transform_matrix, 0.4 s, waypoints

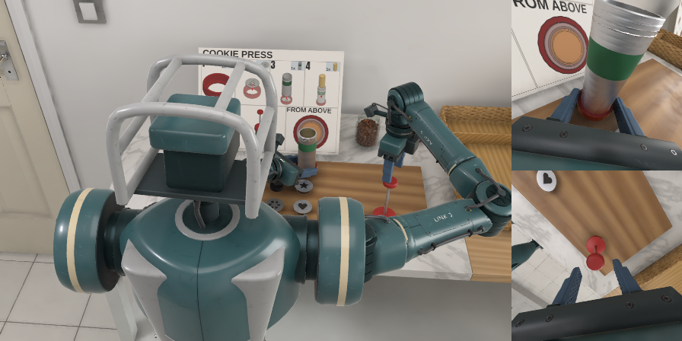R 461 -367 187, 0 -1 -100, 87 -50 0, 54. L 638 -159 34, 63 -65 -43, -72 -70 0, 59. Base. Camera -584 -138 1133, 73 7 -68, 8 -100 -2
right matrix: 0.501 0.866 -0.001 0.461 0.866 -0.501 -0.006 -0.367 -0.005 0.002 -1.000 0.187; gripper: 0.054
left matrix: 0.303 -0.718 0.626 0.638 -0.309 -0.696 -0.649 -0.159 0.902 0.003 -0.433 0.034; gripper: 0.059
base: 0.000 0.000 0.000

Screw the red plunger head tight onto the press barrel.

right matrix: 0.506 0.862 0.007 0.457 0.862 -0.506 0.007 -0.368 0.010 0.003 -1.000 0.140
left matrix: 0.303 -0.718 0.627 0.637 -0.304 -0.696 -0.650 -0.159 0.903 0.007 -0.429 0.034; gripper: 0.049
base: -0.001 0.000 0.000
